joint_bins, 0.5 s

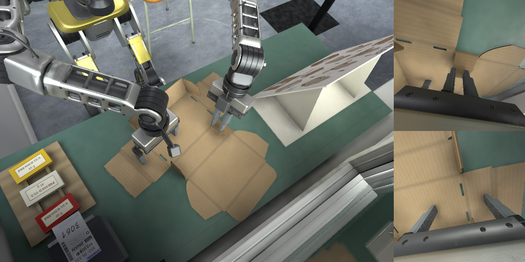R joints 103 17 -110 65 -74 79 -148, 561 -101 15, 5 1 -100, 22 -98 0, 110. L joints 96 19 -95 58 104 -73 141, 606 73 43, 16 -30 -94, 97 24 9, 18. Torso joints 218. Base. Camera 788 -218 663, -29 32 -90, 58 81 11

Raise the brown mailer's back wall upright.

128 128 128 128 128 128 128 255 142 107 113 98 120 83 119 217 128 128 128 128
